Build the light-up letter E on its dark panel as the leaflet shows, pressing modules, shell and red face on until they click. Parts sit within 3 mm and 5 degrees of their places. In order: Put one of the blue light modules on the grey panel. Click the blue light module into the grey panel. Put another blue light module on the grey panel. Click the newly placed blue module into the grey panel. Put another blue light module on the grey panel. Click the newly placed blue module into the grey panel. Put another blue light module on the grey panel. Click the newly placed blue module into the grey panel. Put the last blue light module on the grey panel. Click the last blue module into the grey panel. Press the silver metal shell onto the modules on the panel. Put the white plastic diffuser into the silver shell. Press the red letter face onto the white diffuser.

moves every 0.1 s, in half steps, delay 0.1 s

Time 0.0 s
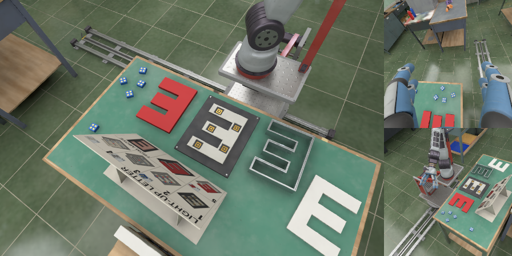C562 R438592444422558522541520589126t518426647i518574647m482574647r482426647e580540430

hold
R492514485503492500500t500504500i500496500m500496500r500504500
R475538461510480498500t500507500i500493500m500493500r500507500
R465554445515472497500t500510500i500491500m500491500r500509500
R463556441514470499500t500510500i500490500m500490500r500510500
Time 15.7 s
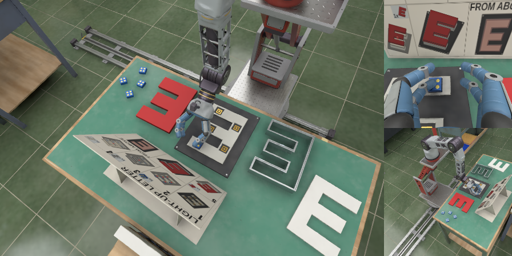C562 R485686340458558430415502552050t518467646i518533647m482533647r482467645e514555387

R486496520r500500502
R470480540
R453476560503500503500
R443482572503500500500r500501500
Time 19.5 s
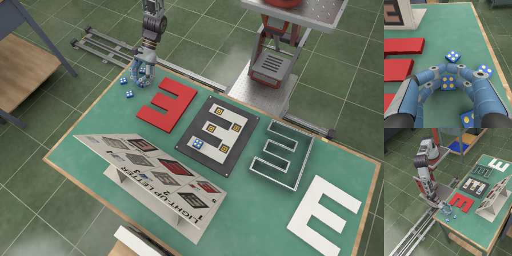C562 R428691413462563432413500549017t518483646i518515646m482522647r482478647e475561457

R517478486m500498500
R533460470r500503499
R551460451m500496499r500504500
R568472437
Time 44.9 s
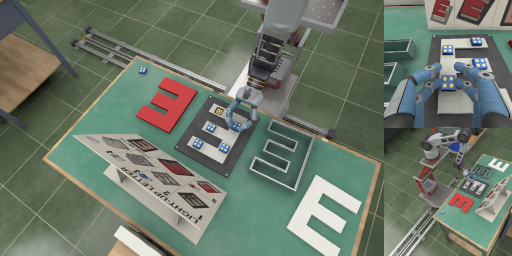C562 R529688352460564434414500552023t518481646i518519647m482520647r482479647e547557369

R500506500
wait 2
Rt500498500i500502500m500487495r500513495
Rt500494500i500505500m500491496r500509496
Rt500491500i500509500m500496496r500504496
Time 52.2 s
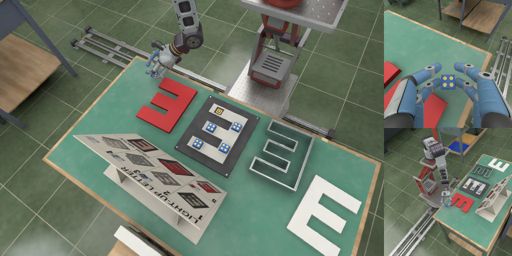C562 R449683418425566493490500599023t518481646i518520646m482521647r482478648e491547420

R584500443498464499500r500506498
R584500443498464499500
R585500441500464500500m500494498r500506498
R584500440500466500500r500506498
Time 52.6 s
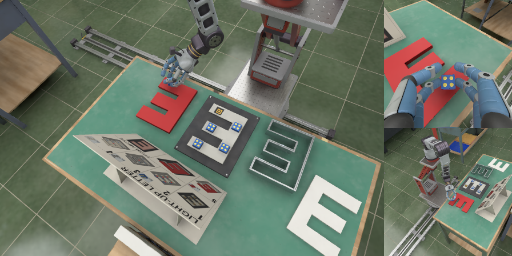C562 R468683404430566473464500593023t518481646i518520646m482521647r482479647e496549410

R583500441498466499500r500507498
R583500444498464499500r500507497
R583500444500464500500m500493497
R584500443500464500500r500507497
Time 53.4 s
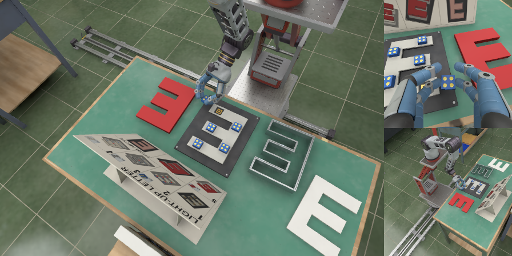C562 R505683378454567442422500562023t518481646i518520646m482521647r482479647e513553389

R559506460498476499500r500509498
R532506477498486499500m500491498
R509502492
R500500500r500509497
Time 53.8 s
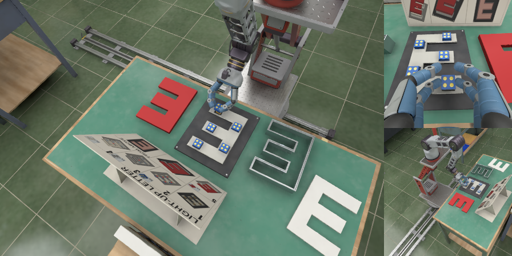C562 R513684372461566436415500552023t518481646i518520646m482521647r482479647e518555385

Rr500510497
Rm500490497
hold
hold
R500508500m500489497
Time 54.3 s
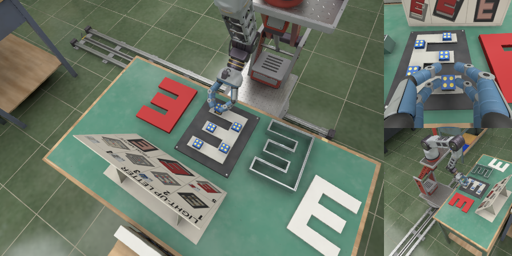C562 R513684372461566436415500552023t518481646i518520646m482521647r482479647e518555385

R501516498r500511497
R501516498
R502512501m500489496
R502512501
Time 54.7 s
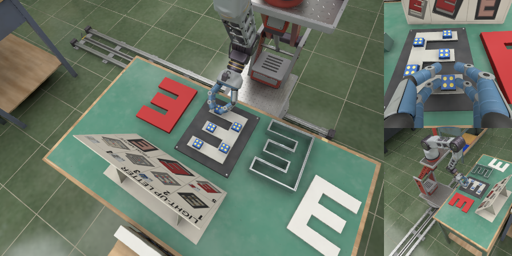C562 R514687372461566436415500552023t518481646i518520646m482521647r482479647e517558384

R500510500m500488496
R498506499r500512496
hold
hold
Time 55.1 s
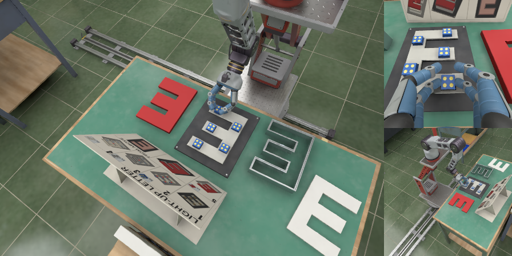C562 R514688372461566436415500552023t518481646i518520646m482520647r482479647e517559383

Rt500496500i500504500m500492497r500508497
Rt500492500i500507500m500497497r500504497
Rt500490500i500510500m500502498r500499498
Rt500490500i500510500m500506498r500495498
Rm500508499r500493499
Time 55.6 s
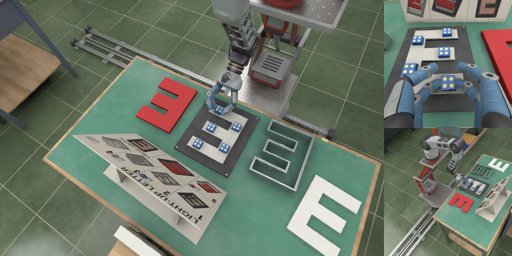C562 R513689372461566436415500552046t518469647i518531647m482524644r482476645e517560383

Rm500509501r500492500
Rm500507502r500493502
Rm500505502r500495502
R500498500m500505502
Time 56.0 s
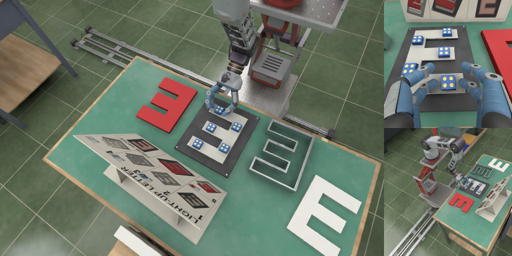C562 R513688372461566436415500552050t518467647i518533646m482531646r482469646e517560383

R503492500m500505502r500497501
R511484493
R521478487m500501500r500499500
R527482483m500499499
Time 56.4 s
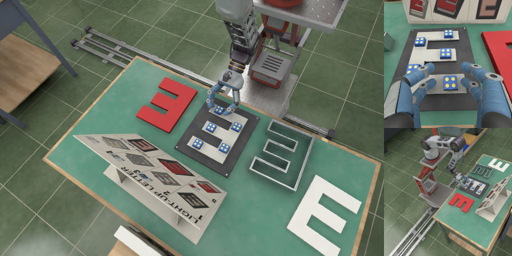C562 R516685371461566436415500552050t518467647i518533646m482535647r482467647e521556382

R530496483
R521510487m500499500
R511520493
R503520497
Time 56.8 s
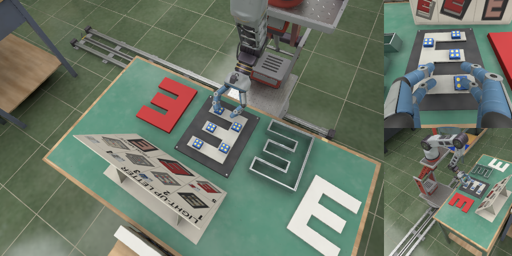C562 R520686368460566436415500553050t518467647i518533646m482534646r482467647e528557377

hold
Rm500498501
hold
R502514501m500498502
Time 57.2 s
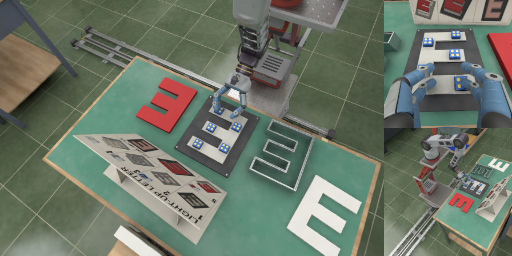C562 R520686368459566437415498553050t518467647i518533646m482534645r482467647e529557376

hold
Rm500497502
R505506497504494498500t500496500i500504500m500502502r500496500
R512492486513484500500t500493500i500508500m500507502r500493500
R516480477520474504500t500491500i500509500m500510502r500491500
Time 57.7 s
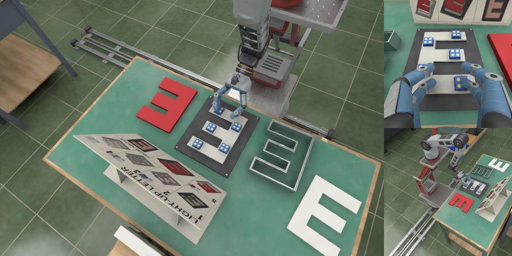C562 R521686367461568438413495550054t518465647i518535646m482536647r482465647e530554377

R519476474528468507500i500507500m500507500
R523480472531464510500m500503499
R523484469531462510500
R523488469530462507500
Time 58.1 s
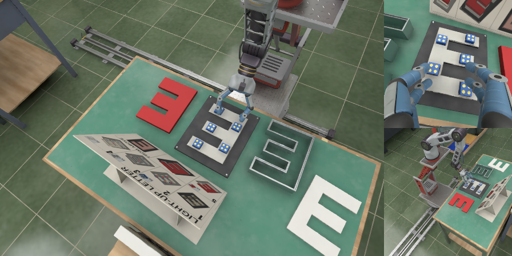C562 R527682361472579446404480521070t518457647i518543646m482543647r482457647e538539380

R523492469530460507500
R521494471529460509500
R521496471529460506500
R521498471527458505500
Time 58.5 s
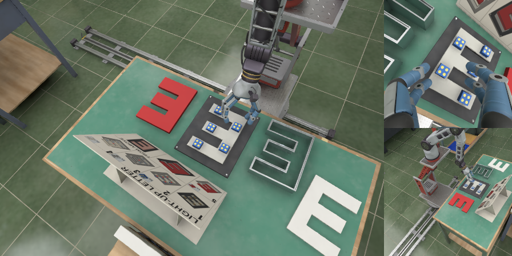C562 R532680355482589458405474486070t518457647i518543646m482543647r482457647e544531383

R523498469527458505500
R523498469527458505500
R521498471527458502500
R521500471526458500500
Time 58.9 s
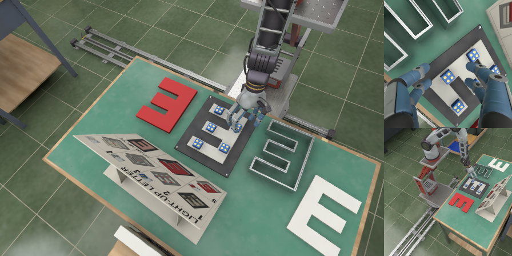C562 R536680349489595470414476455070t518457647i518543646m482543647r482457647e549528383

R520500470526458500500
R523500469527458499500
R523502469525458498500
R523504472524460496500
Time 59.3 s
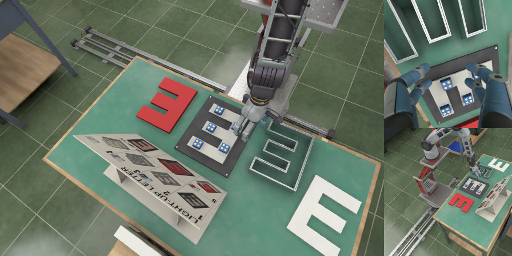C562 R542680343497599489436490424070t518457647i518543646m482543647r482457647e553530380

R518504476521466497500
R511504483514476496500
R506502492507488498500
hold
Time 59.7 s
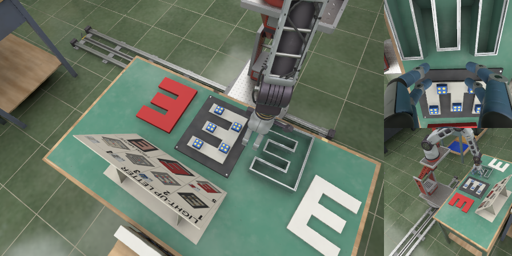C562 R545681339500600500451500413070t518457647i518543646m482543647r482457647e555533378

hold
hold
B500504500
B500516500
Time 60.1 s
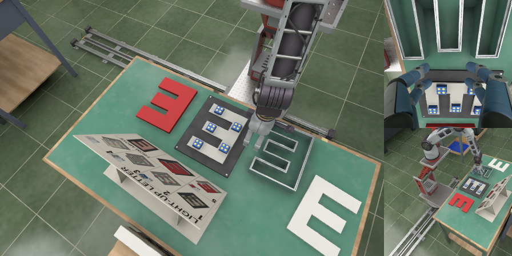C562 R546681339500600500451500413070t518457647i518543646m482543647r482457647e556533377

B500532500
B500545500
B500548500
B500543501
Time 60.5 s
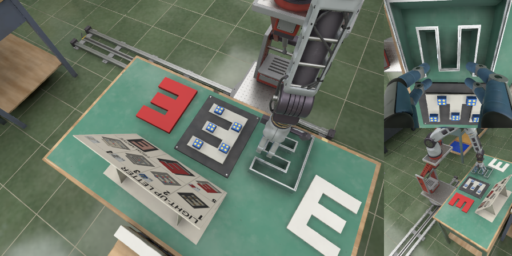C562 R560681330500600500451500413070t518457647i518543646m482543647r482457647e570533369

B500531501
B500514500
hold
hold
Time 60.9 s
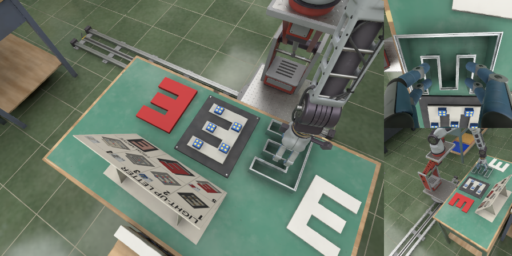C562 R567681326500600500451500413070t518457647i518543646m482543647r482457647e578533364

hold
hold
hold
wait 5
R500512500t500504500i500496500m500497500r500503500
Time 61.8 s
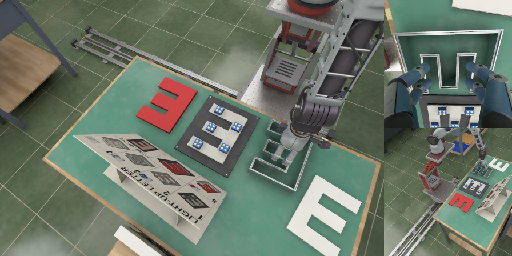C562 R567681326500600500451500413070t518457647i518543646m482543647r482457647e577533364

R498526499t500505500i500495500m500495500r500505500
R498530499
R500526500t500504500i500494500m500494500r500506500
R500524500t500513498i500482497m500482497r500518497
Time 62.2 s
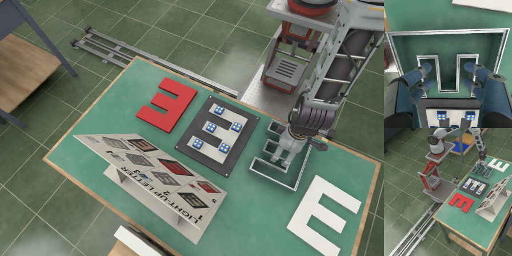C562 R567686326500600500451500413061t518462647i518538647m482539647r482462647e577537362

R500524500t500502500i500497500m500497500r500503500
R500516500t500496500i500505500m500504500r500495500
Rt500494501i500507501m500507501r500494501
Rt500497500m500504500
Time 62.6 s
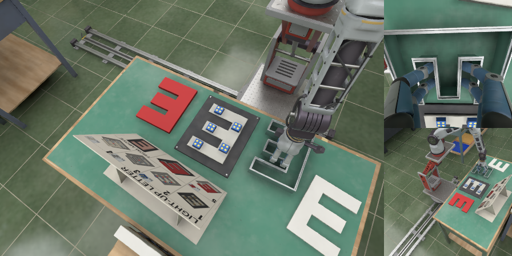C562 R567690326500600500451500413056t518464646i518535646m482535647r482465646e576540360

Ri500501500r500499500
Rt500502500i500498500m500498500r500502500
Rt500505500i500495500m500495500r500505500
Ri500495500r500505500
Rt500505500i500495500m500495500r500505500
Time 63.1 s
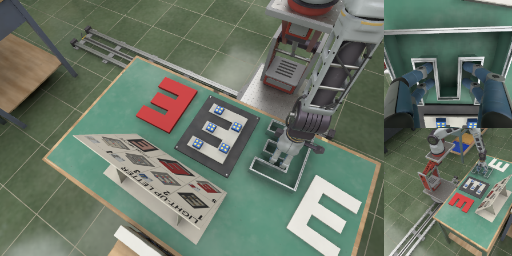C562 R567690326500600500451500413054t518465647i518535647m482535647r482465647e576540361

Rt500505500i500495500m500495500r500505500
Rt500507499i500489498m500489498r500511498
Rt500523492i500467488m500467488r500533488
Rt500536485i500451475m500451475r500549475
Rt500534486i500453477m500453477r500547476
Rt500531488i500456480m500456480r500543480
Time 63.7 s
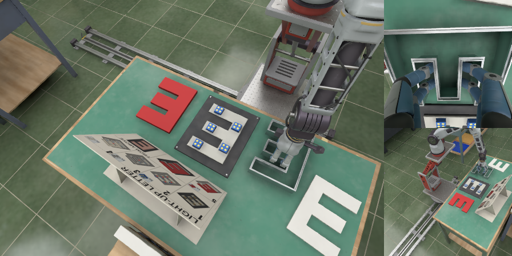C562 R567690326500600500451500413046t518470646i518531646m482531646r482470646e576540360

Rt500528490i500459483m500459483r500540483
Rt500526490i500462484m500462484r500538484
Rt500525491i500463485m500463485r500536485
Rt500524492i500464486m500464486r500535486
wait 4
R500498500
hold
hold
R491472505
R478448511
R455444520
R433458528500502500500
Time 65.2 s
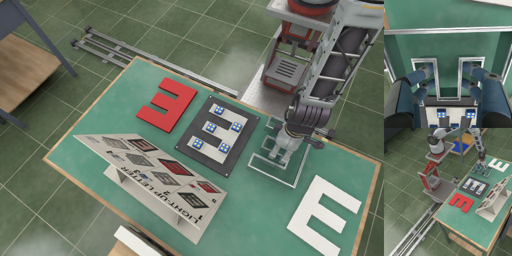C562 R562682328500600500451500413046t518470646i518531646m482531646r482470646e573533365

R417474538
R413490539500502500500
R410498540
R413500539500502500500
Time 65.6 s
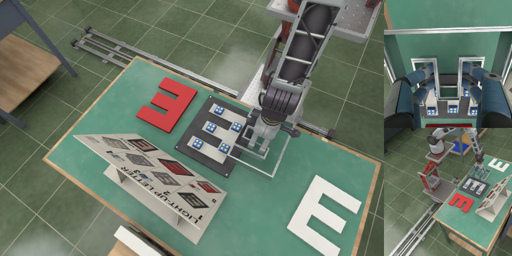C562 R543679337500600500450500413046t518470646i518531646m482531646r482470646e561530372

R413500539
R411500538502502501500
R410500540502502501500
R414502538500502500500
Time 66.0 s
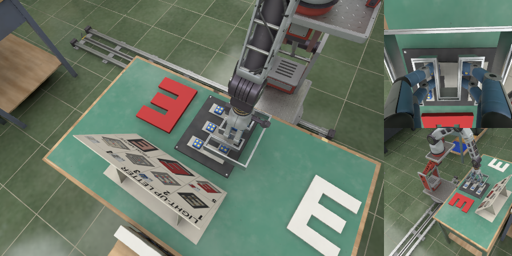C562 R521679347500600500449500414046t518470646i518531646m482531646r482470646e548532379

R428510534500502500500
R445518525
R471514513
hold
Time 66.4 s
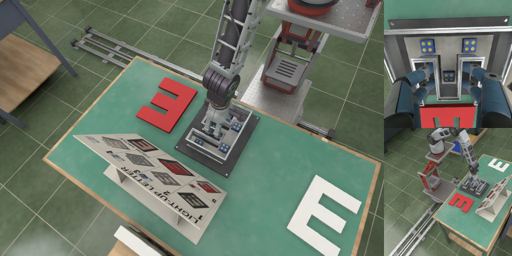C562 R511682351500600500448500414046t518470646i518531646m482531646r482470646e539535383

R500498500
hold
hold
R500500500500502500500
hold
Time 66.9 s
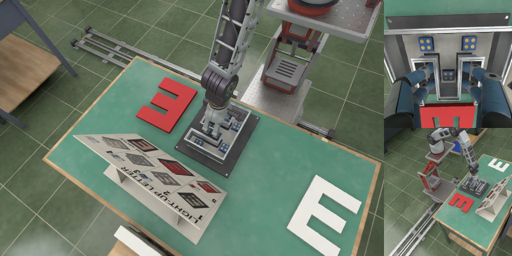C562 R511682351500600500448500415046t518470646i518531646m482531646r482470646e539535383

R500498500
hold
hold
R500510500
R502520501499498502500
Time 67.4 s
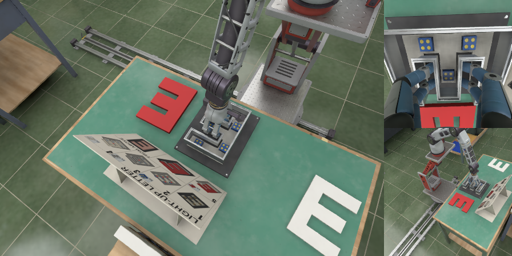C562 R511682351500600500447500415046t518470646i518531646m482531646r482470646e539536383

R503522500
R503516500
R498514499
R500514500
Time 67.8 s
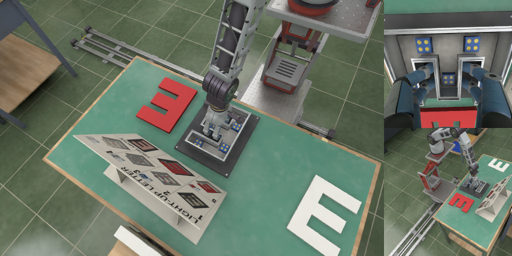C562 R511687351499600500448499414046t518470646i518531646m482531646r482470646e538539381

R500510500
R500502500
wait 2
R500508500
R500514500
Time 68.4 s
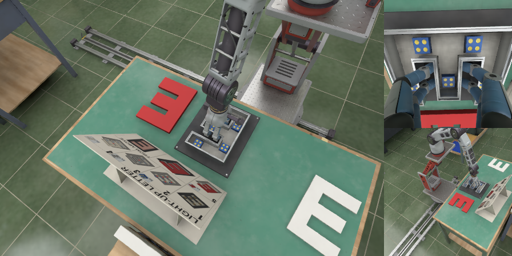C562 R511688351500600500448500414046t518470646i518531646m482531646r482470646e538540381

R500520500
R500526500
R500528500
R502528501t500526491i500463485m500463485r500538485
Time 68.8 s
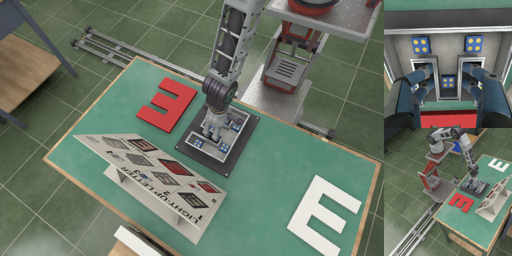C562 R511689351500600500448499414045t518469646i518530645m482530645r482469645e538541381

Rt500528490i500461484m500461484r500540484
R502526501t500530489i500459482m500459482r500543482
R502516501t500531488i500458481m500458481r500544480
R502504501i500457481m500457481
R502496501
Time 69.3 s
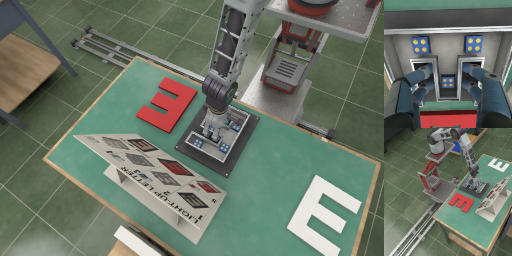C562 R511688351500600500448500414045t518469645i518530645m482530645r482469645e538540381

R502488501
R502488501i500457481r500543481
hold
Rt500529490i500458482m500458482r500541482
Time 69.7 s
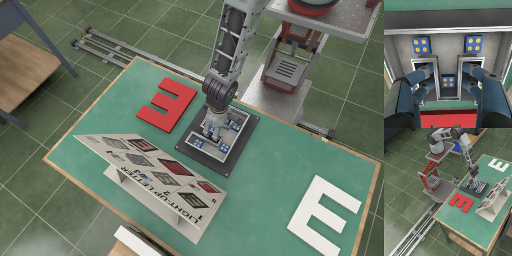C562 R511688351499600500448499414045t518470646i518531646m482531646r482470646e538540381

Rt500528490i500459482m500459482r500540483
Ri500460483m500460483
Rt500527490r500539484
hold
Rt500527491
Rr500538484
hold
Rt500520494i500469489m500469489r500530490
R500494500t500507499i500489498m500489498r500511498
R500498500t500499500i500500501m500500501r500500501
Ri500501500m500501500r500499500
hold
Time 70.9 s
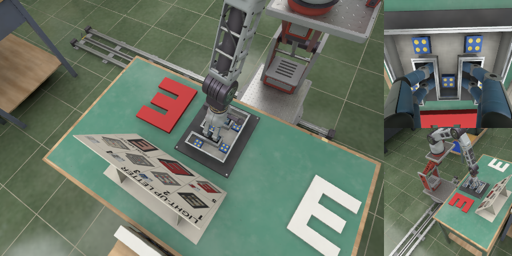C562 R511688351499600500448499414050t518467646i518534646m482534647r482467646e538540381

Rt500500499i500500499m500500499r500500499
R500498500t500498500i500502500m500502500r500498500
R500484500t500493500i500506500m500506500r500493500
R500470500t500490500i500510500m500510500r500490500
R500464500t500492500i500507500m500507500r500492500
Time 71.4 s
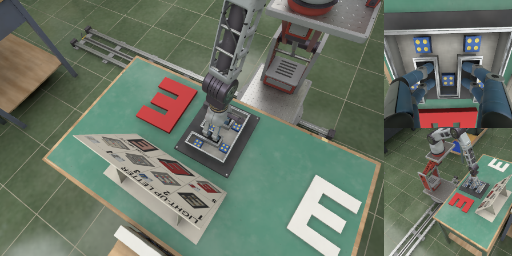C562 R511685351499600500448499414062t518461646i518539646m482539646r482461646e539537382

R500468500501500498500i500504500m500504500
R500480500t500499501
R500492500
hold
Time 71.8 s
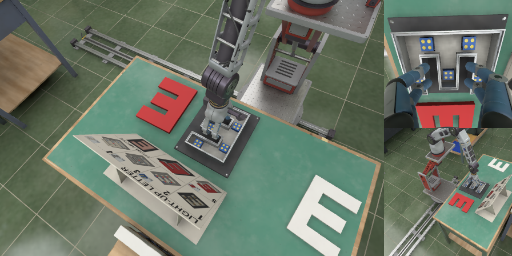C562 R511680351500600500448500414070t518457647i518542646m482542646r482457646e540534383

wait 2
Rt500495501i500505501m500505501r500495501
Rt500485502i500515502m500515502r500485502
Rt500478501i500524501m500524501r500476501
Rt500477499i500525499m500525499r500475499
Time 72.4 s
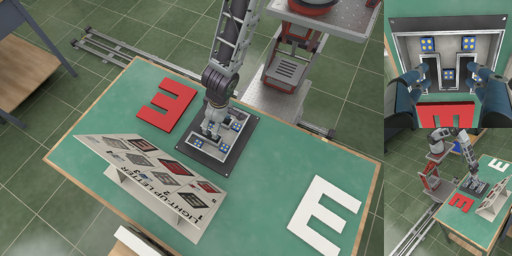C562 R511680351500600500448500414090t518446649i518553648m482553648r482447648e540534383

Rt500484498i500517498m500517498
hold
Rt500497499
hold
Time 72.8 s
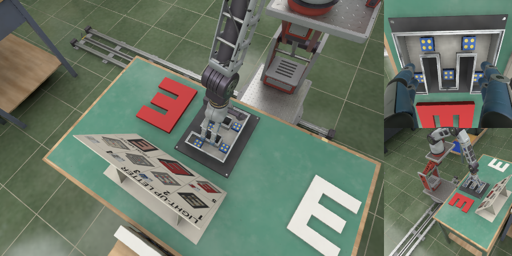C562 R511680351500600500448500414126t518426647i518574647m482574647r482427647e540534383

R503500497500496500500t500505500i500499500m500499500r500501500
R521494481500478500500t500509500i500495500m500495500r500505500
R542488462500458500500t500511500i500492500m500492500r500508500
R559490445500438500500t500510500i500490500m500490500r500510500
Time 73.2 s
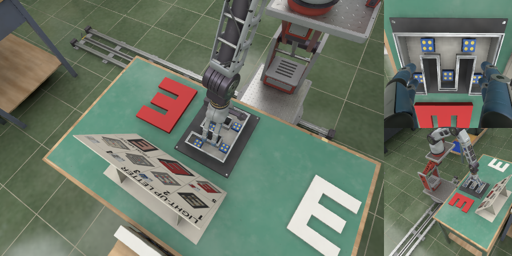C562 R516679347500600500463500407117t518435647i518568647m482568647r482432647e544533381

R569496435500426500500t500507500i500490500m500490500r500510500
R573500431500420500500t500505500i500490500m500490500r500510500
R575500432500420500500t500504500i500489500m500490500r500510500
R573500431500422500500t500505500i500489500m500490500r500511500
